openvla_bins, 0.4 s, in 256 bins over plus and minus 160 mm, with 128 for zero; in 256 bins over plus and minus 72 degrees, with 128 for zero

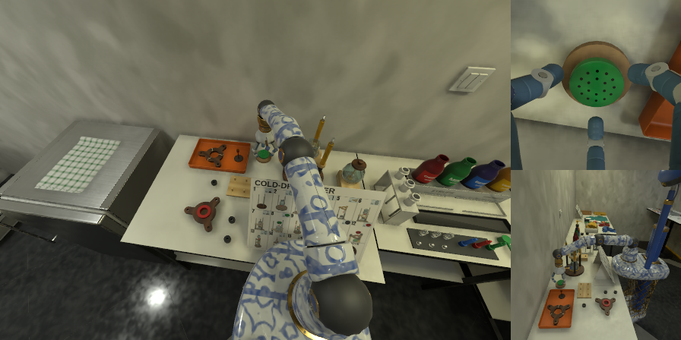R 45 -96 978, 0 60 80, -91 -34 25, 68, tips 0 -42 147, 36 21 147, -37 21 147. Base. Head 8 53. Camera 775, 0 -60 -80

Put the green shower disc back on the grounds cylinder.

128 134 136 128 128 128 121 128 129 128 127 128 128 129 127 128 128 128 128 128 128
